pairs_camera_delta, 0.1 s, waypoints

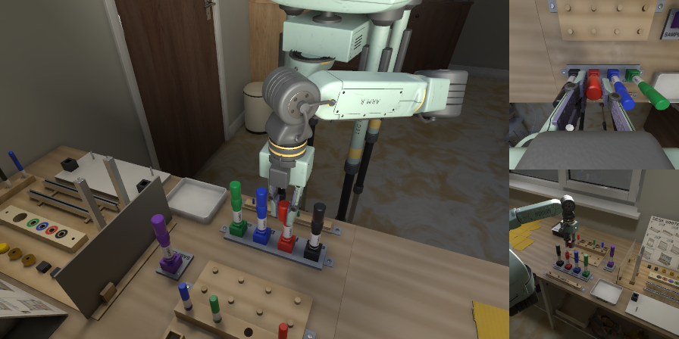R 58 81 605, 2 78 63, -92 -23 31, 23. Base. Camera 1355, -2 -78 -62

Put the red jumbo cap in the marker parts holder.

position x=-24 y=+93 z=-3 rotation rx=-0.5 ry=+0.1 rz=+0.2 grip=-23 | base forward=+0 left=+0 turn_left=+0.0
